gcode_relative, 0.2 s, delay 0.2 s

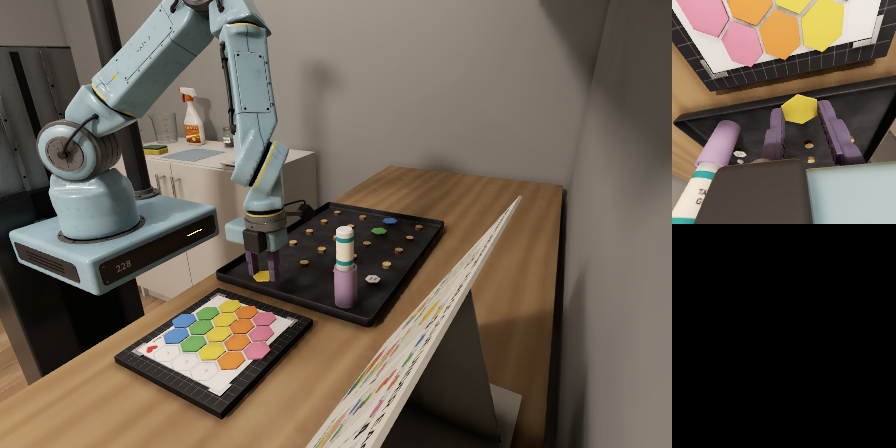R 491 28 842, 1 0 -100, -100 -1 -1, 34. Base. Camera 883 -437 1184, -45 80 -39, 88 48 -2

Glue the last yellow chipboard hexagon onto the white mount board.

G91 G1 X11.3 Y-47.0 Z0.2 A0.0 B0.0 C0.0 S31.1
